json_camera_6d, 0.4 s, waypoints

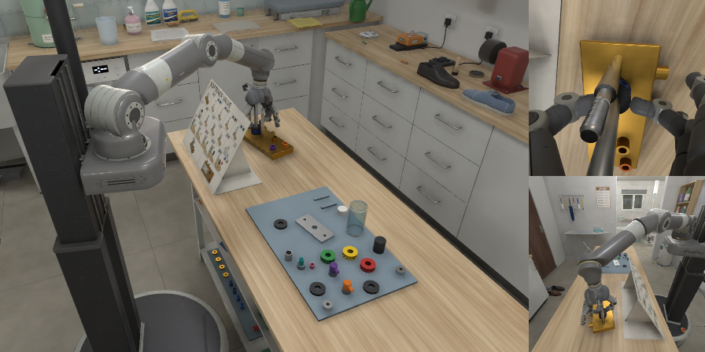R -35 -221 1860, -9 84 54, 80 -27 54, 35, tips 0 -32 159, 30 95 176, 0 26 160, -30 94 177. Base. Camera 936, 0 -82 -57
{"arm": {"position": [-0.035, -0.221, 1.860], "rotation": [-0.599, -0.475, 0.644, 0.796, -0.268, 0.543], "gripper": 0.035, "thumb": [0.000, -0.032, 0.159], "index": [0.030, 0.095, 0.176], "middle": [0.000, 0.026, 0.160], "ring": [-0.030, 0.094, 0.177]}, "base": [0.000, 0.000, 0.000]}

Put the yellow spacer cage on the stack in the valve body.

{"arm": {"position": [-0.034, -0.244, 1.842], "rotation": [-0.592, -0.477, 0.649, 0.801, -0.264, 0.537], "gripper": 0.053, "thumb": [0.000, -0.040, 0.161], "index": [0.030, 0.113, 0.165], "middle": [0.000, 0.036, 0.163], "ring": [-0.030, 0.117, 0.163]}, "base": [0.000, 0.000, 0.000]}
